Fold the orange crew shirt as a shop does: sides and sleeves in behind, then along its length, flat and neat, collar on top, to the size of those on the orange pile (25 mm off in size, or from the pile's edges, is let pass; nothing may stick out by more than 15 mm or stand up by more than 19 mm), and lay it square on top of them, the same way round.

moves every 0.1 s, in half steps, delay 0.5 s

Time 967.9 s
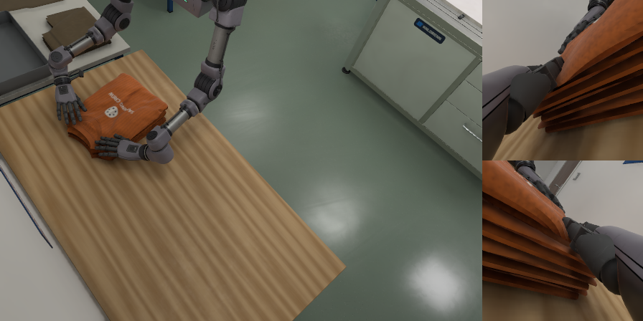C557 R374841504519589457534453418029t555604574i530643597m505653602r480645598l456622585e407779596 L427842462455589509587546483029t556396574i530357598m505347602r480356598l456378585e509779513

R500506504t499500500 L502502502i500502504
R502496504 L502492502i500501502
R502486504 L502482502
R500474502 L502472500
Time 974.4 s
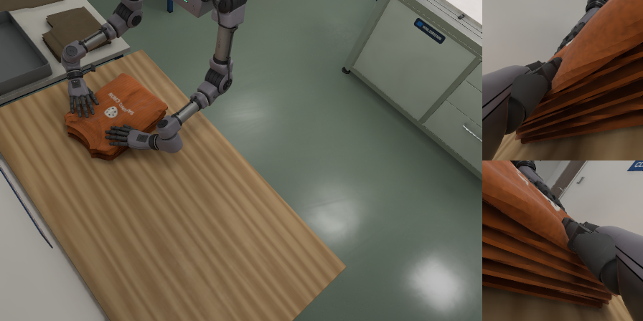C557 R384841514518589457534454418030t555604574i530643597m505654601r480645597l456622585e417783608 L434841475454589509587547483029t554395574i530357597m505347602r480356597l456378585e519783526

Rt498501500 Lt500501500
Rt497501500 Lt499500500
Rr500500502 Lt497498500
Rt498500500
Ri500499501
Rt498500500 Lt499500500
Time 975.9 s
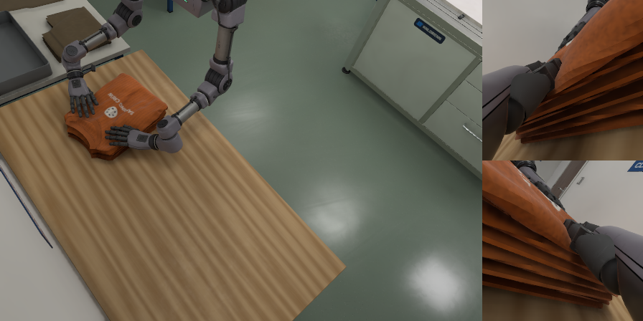C557 R384841514518588457535453419028t552605575i530643597m505654601r480645598l456622585e417783608 L434841475454589509587546483029t552395574i530357597m505346602r480355597l456378585e519783526

hold
Ri500500501r500498502
Rr500497503l501500500 Lt499500500i500501502
hold
Rr500498503
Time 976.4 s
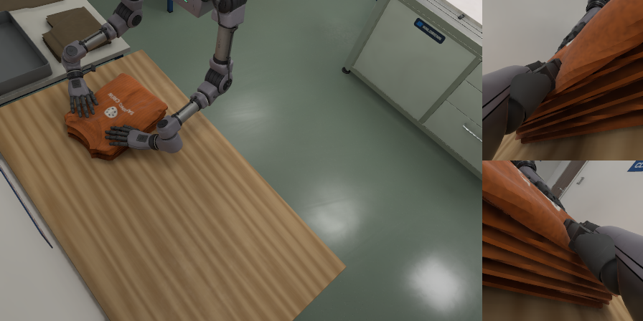C557 R384841514518588457535453419028t552605574i530643596m505654601r480644598l456622585e417783608 L434841475454589509587546483029t552395574i530357597m505346602r480355597l456378585e519783526

Li500501501
hold
Rr500500501
Rr500501500
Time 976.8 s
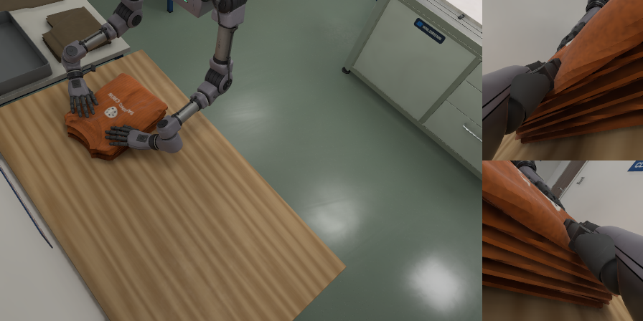C557 R384841514518589457535453419029t552605574i530643597m505654601r480643598l456622585e417783608 L434841475454589509587546483029t552395574i530356597m505346602r480355597l456378585e519783526

Lm500502501
hold
hold
Lm500501501
L504504502
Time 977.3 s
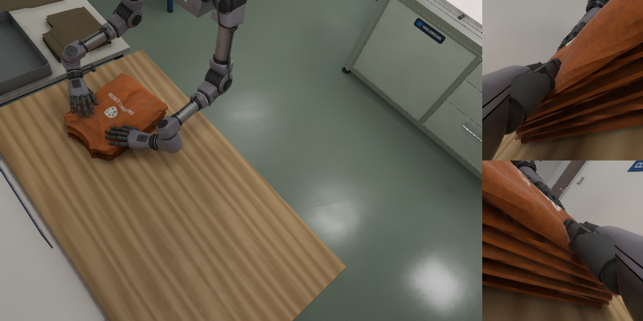C557 R384841514518588457535453419029t552605574i530643597m505654601r480644598l456622585e417783608 L434841475454589509587547483029t551395574i530357597m505346602r480355597l456378585e519783526

R500500502 L504494502
R502488504l500500501 L502484502
R502476502 L502474502t499500500
R500468500t499501500 L500466500i500500499m500499500
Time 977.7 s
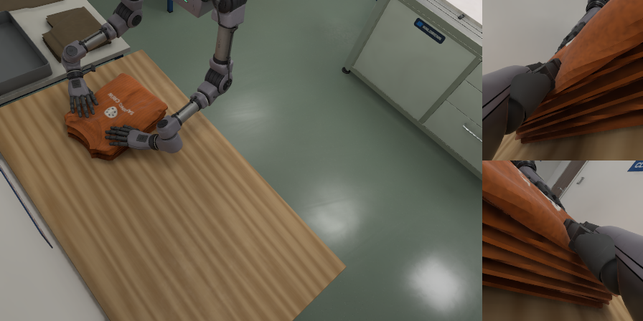C557 R384841514518588457535453419029t552605574i530643597m505654601r480645597l456622585e417783608 L434841475454589509587546483028t552395574i530357597m505347602r480355597l456378585e519783526

R500464500t501501500r500500499 L500464500t504501500m500499499
R500464500t503500500 L500466500t505501500
R500468500t504499500 L500468500
R498474500t499500500 L498472498
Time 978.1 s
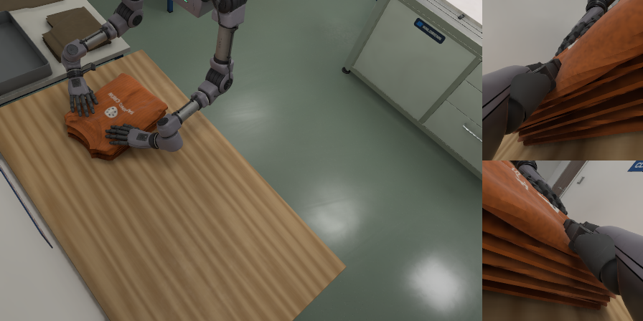C557 R384838515518589458535454418028t551605574i530643597m505653601r480644598l456622585e418783609 L435838475455589509587546483028t551395574i530357598m505348603r480356597l456378585e520783528

R492470496504494502500t499500500 L496470492498504496500
R488464490508490506500 L492464486496510492500
R482456484510486508500t501500500 L486456480496514488500
R480448482512482508500 L486448476494518486500
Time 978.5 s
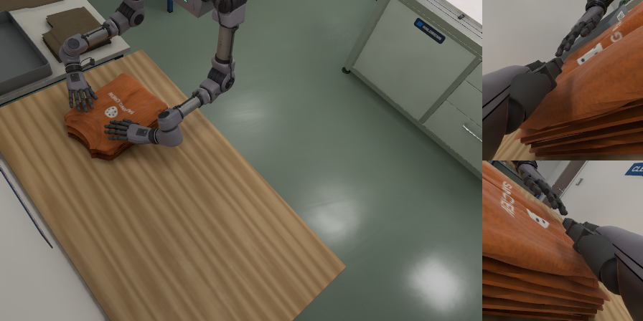C557 R384831515518589458535455418028t554605574i530643597m505653601r480644598l456622586e419783610 L435831475455589509587545483029t555396574i530357597m505347602r480356597l456378585e522783529

R478442482512480508500t503499500 L484442474494520486500
R478438480514480508500t501500500 L484440472494520484500
R478438480516478510500t501500500 L484438472494522482500
R478440480516478510500t501500500 L482440474494522482500
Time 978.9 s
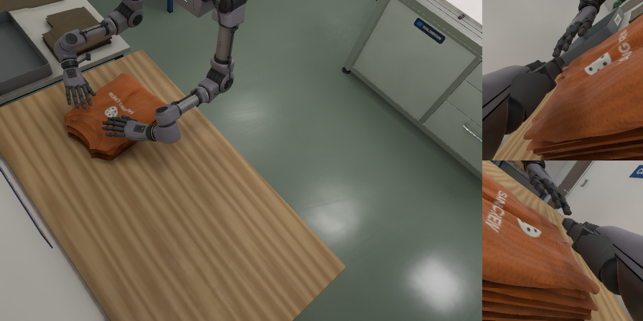C557 R382823513517592464542460418028t553605574i530643597m505653602r480644597l456622586e416783607 L434823473461592509588540476029t555396574i530357597m505347602r480356597l456378585e518783525

R478442482514480510500 L484442474494520484500
R480444482512482508500t501499500 L486444476494518486500
R484452484512484506500t499500500 L488452480496516488500
R486462490510488506500t498501500 L490464484498512488500
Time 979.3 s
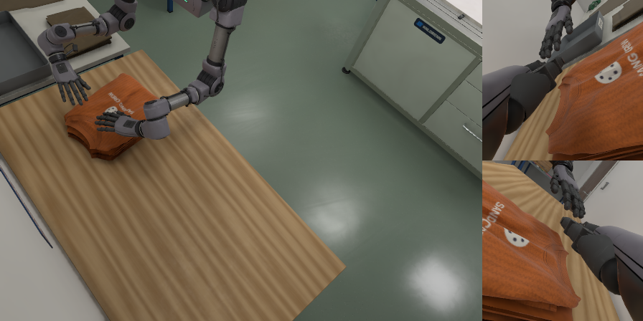C557 R377811510515595474555470422029t556604574i530643597m505653602r480644597l456622586e411781598 L431811468472595510588530463029t555396574i530357597m505347602r480356598l456378585e510781518

R494480494506492504500t498501500 L494480492498506494500
R500494498t498501500 L498494500500502498500
L502500502
L500500500
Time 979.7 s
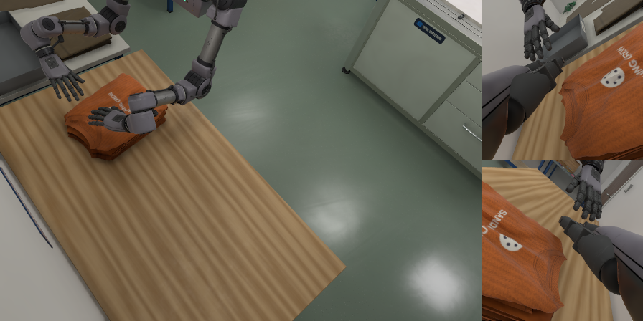C557 R373799507512598486568482429030t558603574i530643597m505653602r480644597l456622586e404775585 L428799462484598508584518449029t555396574i530357597m505347602r480356598l456378585e498776509

R500500502 L500500500
R508502512 L510500512
R520502526 L520502526
R528502536 L528502536
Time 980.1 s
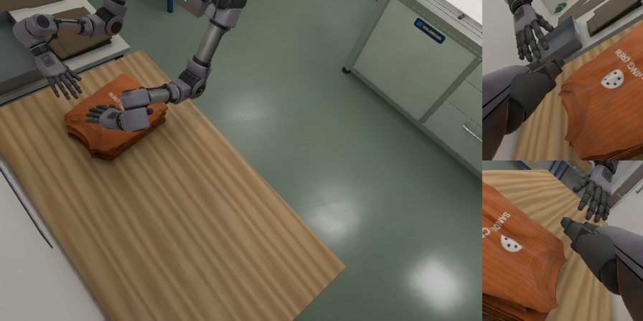C557 R372795506510599490571486431029t556604574i530643597m505653602r480644597l456622586e402772578 L427795461488599508582514445029t555396574i530357597m505347602r480356598l456378585e492772505

R530500538 L530502538
R528500534 L528500534
R524502528 L524500530
R514500516 L512500516
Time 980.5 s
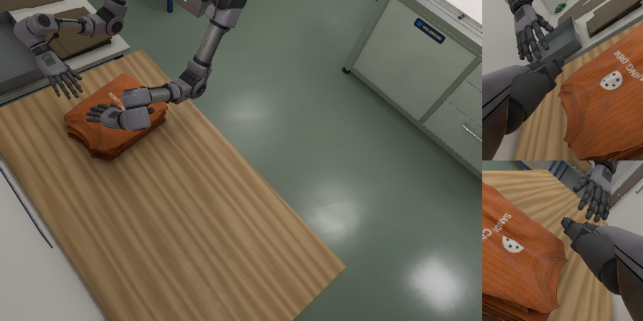C557 R374795508510599490571486431029t555604574i530643597m505653602r480644597l456622586e404774581 L429795463488599508582514445029t555396574i530357597m505347602r480356598l456378585e494774507

L502500504
hold
hold
hold
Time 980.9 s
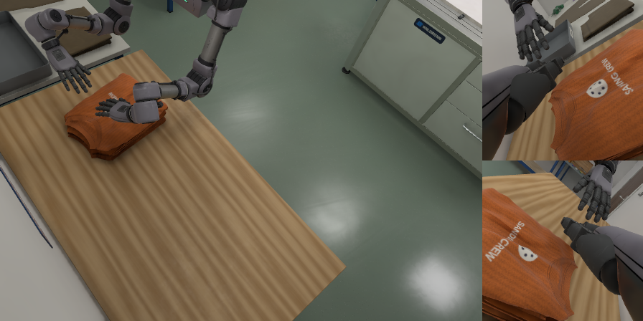C557 R380795516510599490571486431029t555604574i530643597m505653602r480644597l456622586e409778588 L436795471488599508582514445029t555396574i530357597m505347602r480356598l456378585e500778514

hold
B496500500
B485500500
B470500500
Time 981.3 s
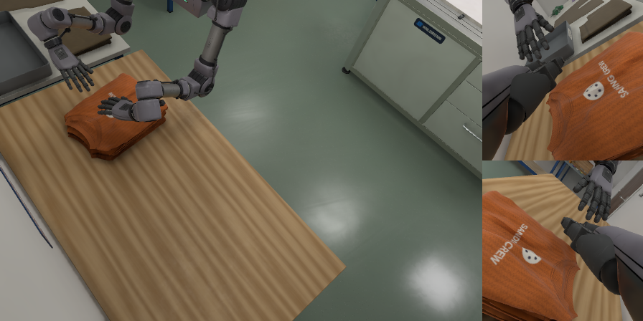C557 R380795516510599490571486431029t555604574i530643597m505653602r480644597l456622586e409778588 L436795471488599508582514445029t555396574i530357597m505347602r480356598l456378585e501778514

B457500500
B447500500
B444500500
B445500501
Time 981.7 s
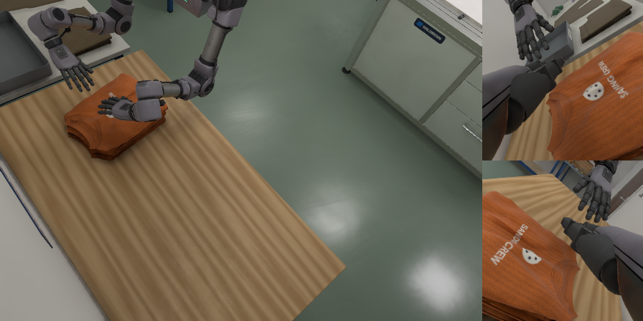C557 R381795518510599490571486431029t555604574i530643597m505653602r480644597l456622586e410778590 L437795472488599508582514445029t555396574i530357597m505347602r480356598l456378585e502778516

B452500501
B464500500
B479500500
hold
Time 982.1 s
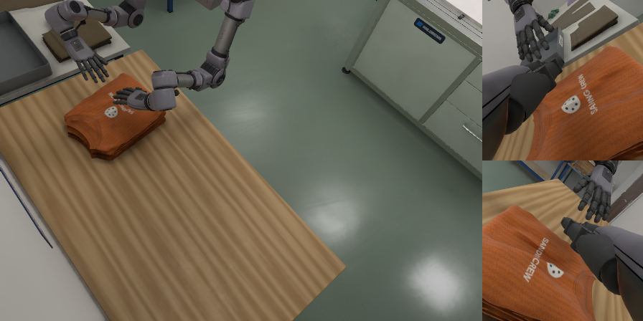C557 R393795532510599490571486431029t555604574i530643597m505653602r480644597l456622586e420778602 L449795487488599508582514445029t555396574i530357597m505347602r480356598l456378585e512778527

hold
hold
hold
hold
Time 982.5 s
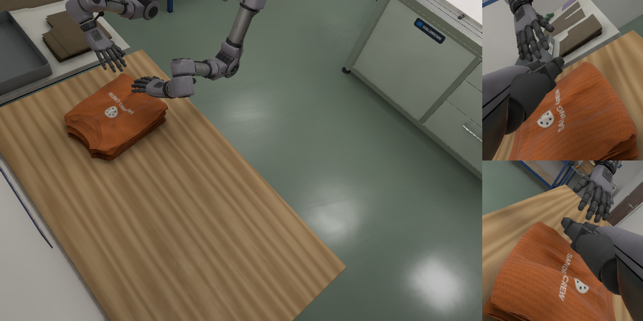C557 R406795548510599490571486431029t555604574i530643597m505653602r480644597l456622586e434778620 L462795503488599508582514445029t555396574i530357597m505347602r480356598l456378585e526778545

hold
L500500500
hold
hold
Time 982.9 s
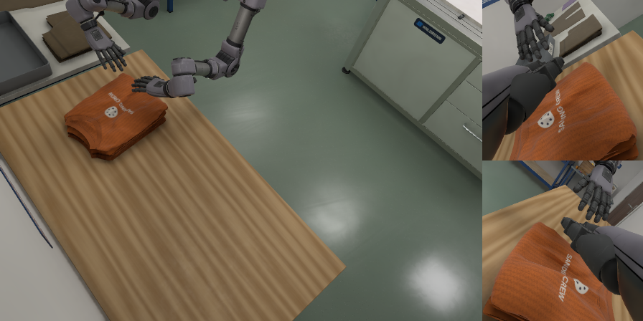C557 R405795547510599490571486431029t555604574i530643597m505653602r480644597l456622586e434778619 L461795502488599508582514445029t555396574i530357597m505347602r480356598l456378585e526778545

hold
R504508498498504498500 L500508498500494502500
R508518496496506498500 L498518498500486504500
R512526498494508496500 L498526498502480506500
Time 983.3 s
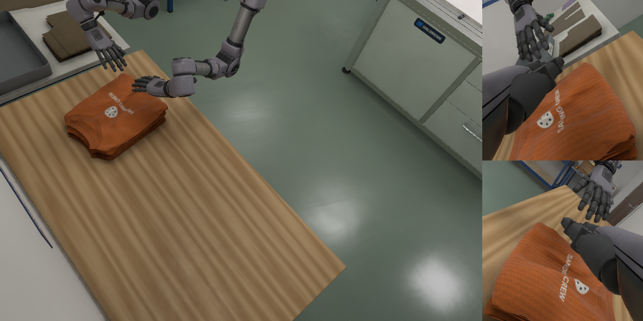C557 R405795547510599490571486431029t555604574i530643597m505653602r480644597l456622586e434778619 L461795502488599508582514445029t555396574i530357597m505347602r480356598l456378585e526778545

R512530496494510496500 L498528496502478508500
R512532494494512496500 L498532496500474510500
R514534492492512494500 L498536496500472510500
R514538494490514494500 L496538496500472510500
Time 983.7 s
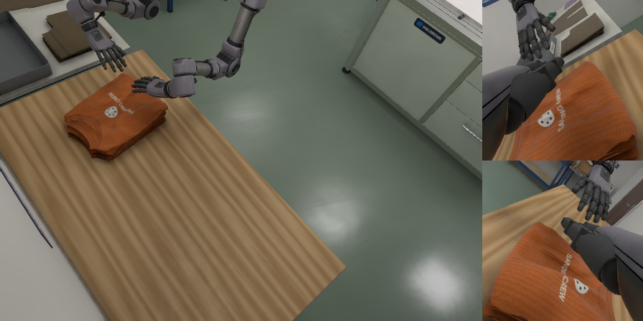C557 R406797547511599489570484430029t555604574i530643597m505653602r480644597l456622586e435779620 L461797502487599508585515449029t555396574i530357597m505347602r480356598l456378585e528779547

R514540494490514494500 L494538496500470512500
R516540494492514494500 L494540496502470512500
R518542494492514494500 L496542496502468512500
R518540492490514496500 L496540496500468512500
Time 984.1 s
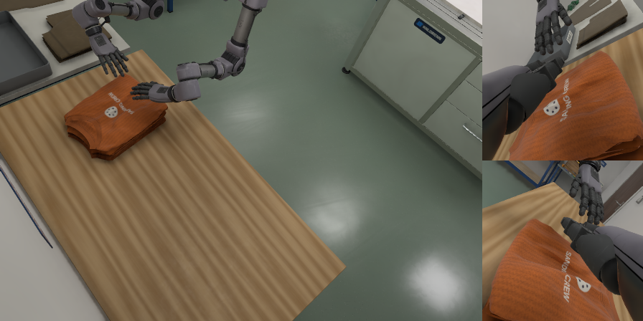C557 R409804545513598483563478425029t555604574i530643597m505653602r480644597l456622586e440781625 L460804501479598506592522467029t555396574i530357597m505347602r480356598l456378585e534781552

R516540494490514496500 L496540496500468510500
R514538494492514494500 L496538496500472510500
R514534492492514494500 L496536496500472510500
R514532494492512496500 L496534496500474510500
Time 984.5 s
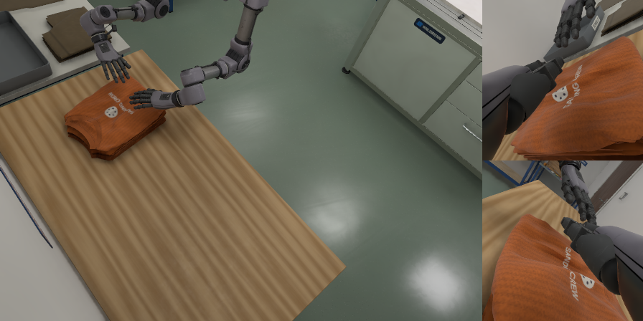C557 R413813543516596475553471421029t555604574i530643597m505653602r480644597l456622586e445783630 L459812500470595502595530488029t555396574i530357597m505347602r480356598l456378585e539783560

R514530496492510496500 L496530498500476508500
R510526496494510496500 L496526498500480506500
R508524496496508498500 L496524500500484506500
R506520496496504500500 L496522500500490504500
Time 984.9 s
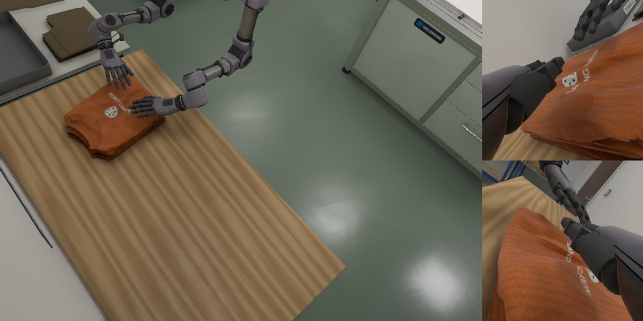C557 R416821541517593467543463418029t555604574i530643597m505653602r480644597l456622586e451784633 L458821498463593495592537510029t555396574i530357597m505347602r480356598l456378585e541784569

R502522498 L498522500
R500524500 L498524500
R498528500 L498528502
R500530500 L498530502
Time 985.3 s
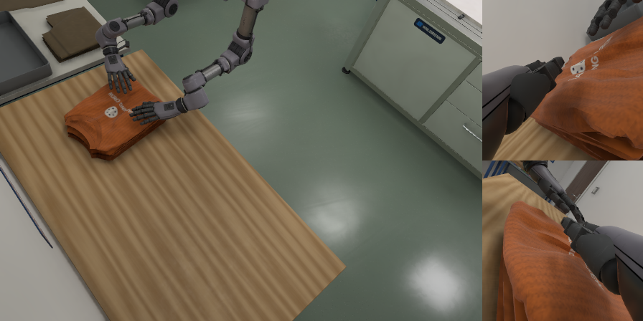C557 R418827540516591462536459417029t555604574i530643597m505653602r480644597l456622586e454784635 L457827498459591490587542524029t555396574i530357597m505347602r480356598l456378585e540784574

R500530500 L498530502
R500528500 L498526502
R500522500 L498522502
R500518502 L496518502
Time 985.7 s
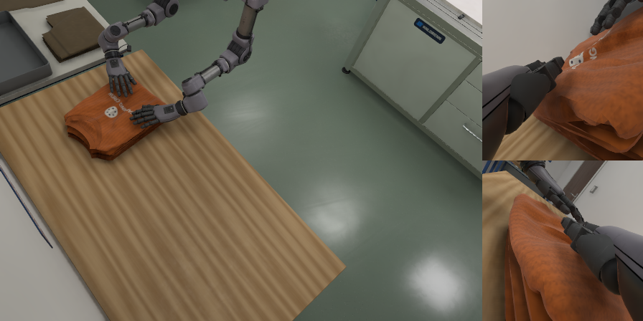C557 R419832540516591461536458417029t555604574i530643597m505653602r480644597l456622586e454784635 L456832498459591489587542526029t555396574i530357597m505347602r480356598l456378585e540784574

R500514500 L498516502
R500514500l500500499 L498514504
R500514502 L498514504i500500501
R500510502t501499500r500500501l500500499 L498512504m500500501
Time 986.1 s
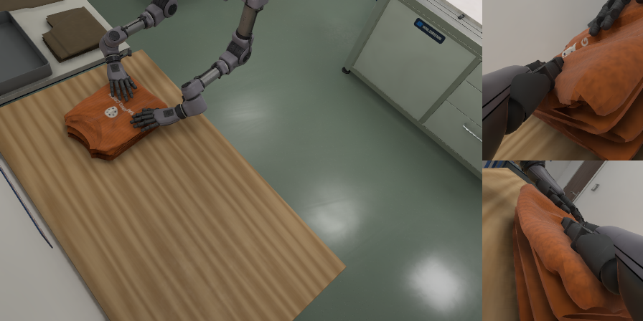C557 R419838540516591461536458417029t555604574i530643597m505653602r480644597l456622586e453784634 L456838499459591489587542526029t555396574i530357597m505347602r480356597l456378585e539784573

Rm500500501l500499499
Rl500499499 Lt501501501i500502503
Rl500499499
Rm500499501l500499498 Lt502501501m500502502
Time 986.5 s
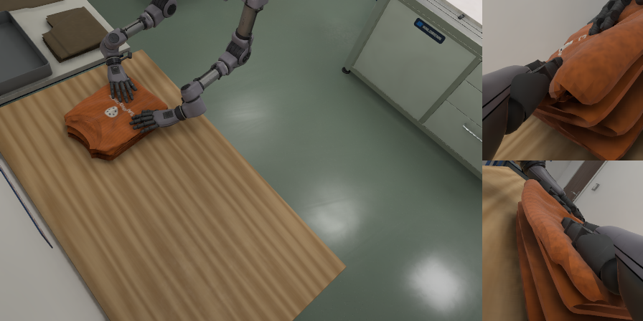C557 R419840540516590460536457417029t555604574i530643597m505654601r480645597l456622586e452784634 L455840499458590489586543526030t555396574i530356595m505346601r480355597l456378585e539784573

Rm500500499r500499501l500500498 Li500501501
Rt502500500m500499500l500502495
R502504504m500499501 L502506504t501500500
R502492504l500502497 L502494504t502500500i500500499
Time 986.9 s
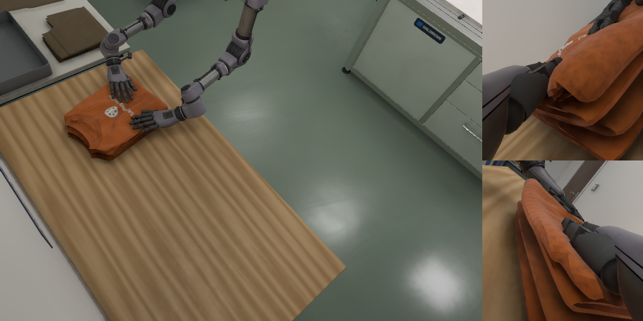C557 R418840540516590460536457417030t555604574i530643597m505654601r480645597l456621587e452784634 L455840499458590489586544526030t555396574i530356596m505346601r480355597l456378585e539784573

R500476504l500502497 L500480504t502501499
R500460502m500499501r500499502l500501499 L500464502t502501500
R500452500t499500501r500499500l500500502 L500454500t501500500i500499497m500500499
R502456500t499500500m500500499r500500499 L500454500t499499500m500499499
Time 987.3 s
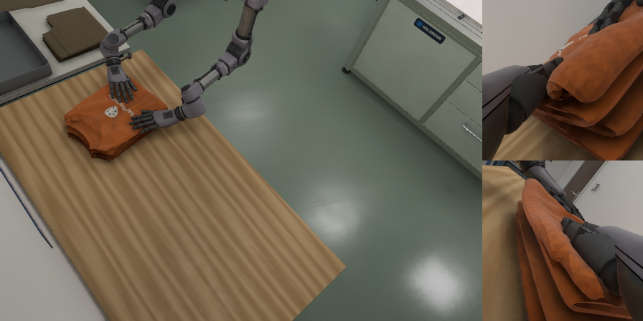C557 R418840540516590460536457417030t557604574i530643597m505654601r480645597l455624581e452784634 L455840499457590489586544526030t556396575i530357597m505347602r480355597l456378585e539784573

R500464500m500501499l500498503 L500462500
R500478500r500501499l501497504 L500480500
L500494500
Lt501500500
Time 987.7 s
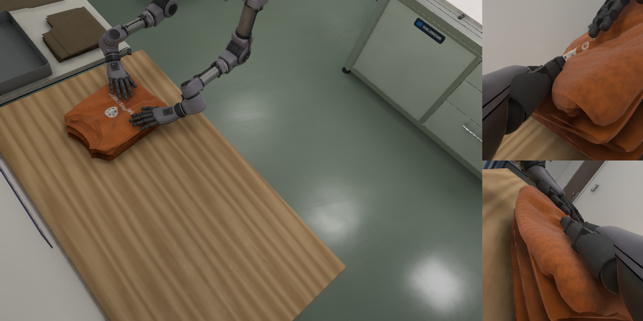C557 R418833540516591461536458417029t557604574i530643597m505653603r480644599l455625580e454784635 L455833499459591489587542526029t558397574i530359600m505348603r480356597l456378585e539784575

hold
L502500502
R502500506500498498500 L510500512t499500500
R506500516500494498500 L518500524500498500500
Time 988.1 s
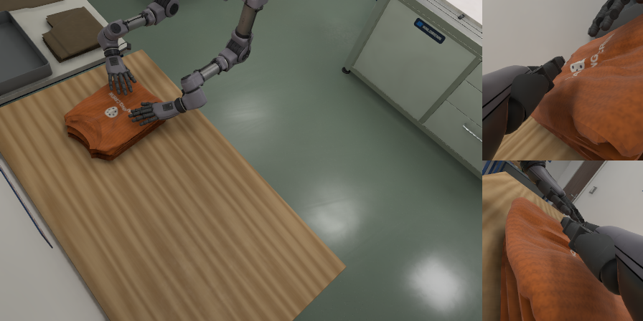C557 R419828540516591461536458417030t556604574i530643597m505654602r480645597l456622585e455784635 L455828499459591489587542526028t556396574i530359600m505346602r480356597l456378585e539784576

R508500524500490500500 L526498534500496500500
R508498526500490500500 L532498540500496500500
R508498526500490500500 L532498540500496500500t497499500
R510498526500490500500 L532500540500496500500t499500500
R508500524500490500500 L528500536500496500500t501500500
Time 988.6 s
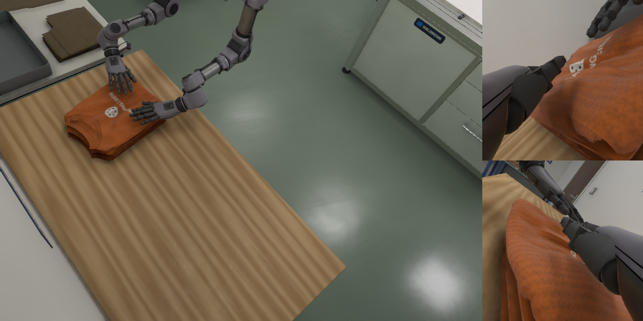C557 R419828542518590461537457418030t556604574i530643597m505654602r480645597l456622585e454784637 L457828501459591489587542526029t558397574i530359600m505346602r480356597l456378585e540784579

R506500518500492500500 L522500528t501500500
R502508508 L512508516
R500518502 L502518504
R500526500 L498526500
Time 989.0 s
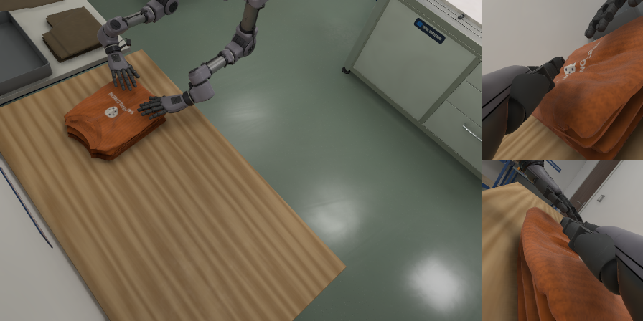C557 R421827547520590462543457420030t556604574i530643597m505654602r480645597l456622585e453784640 L463827509460591487586542529028t555396574i530359600m505346602r480356597l456378585e545783587

R500530500 L498528500
R500530500 L500532502
R500530500 L500532500
R500526500 L500526500
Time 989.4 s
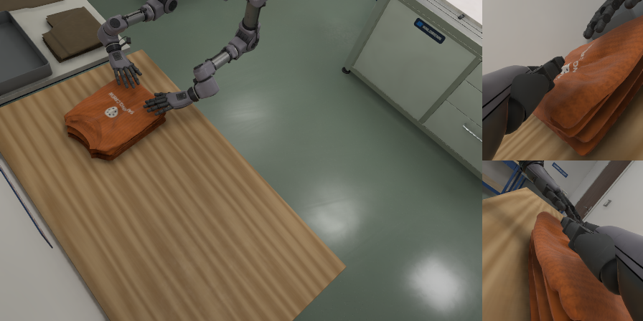C557 R422829550521591463547458422030t556604574i530643597m505654602r480645597l456622585e452784643 L467829514460591487585542530028t556396574i530359600m505346602r480356597l456378585e548782594

R500522500 L498522502
R500518500 L498518502
R500514500 L498514502
R500514500 L500514502i500497496
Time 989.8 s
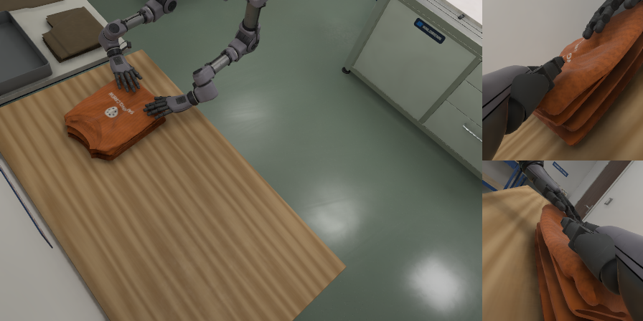C557 R422836550522590463546457422030t556604574i530643597m505654602r480645597l456622585e452784642 L467836514460591487585542530028t556396574i530359600m505346602r480356597l456378585e549782592

R500514502502498500500 L500516502i500497496m500502502
R500510502r500499502l500499502 Li500497495m500503503
Lm500504504
Rr500498503l501497504 Li500498495m500504505
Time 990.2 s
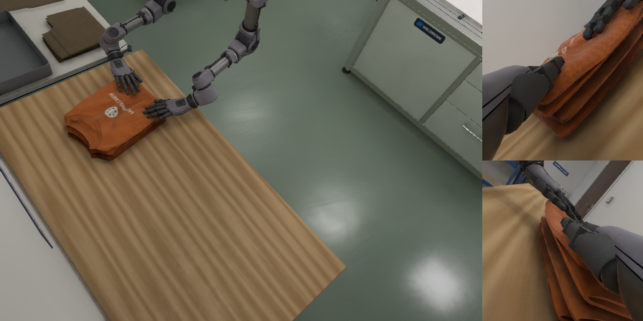C557 R422839550521590463546457422030t556604574i530643597m505654602r480645597l456622585e451784641 L466839514459590487585543530029t556396574i530359599m505345601r480356597l456378585e549782591

Rr500497503l501497503 Li500498495m500505506
Li500497494
Rr500497503l501497503 Li500497493m500506507r500501502
Rl501497504 Lt500500501i500497493
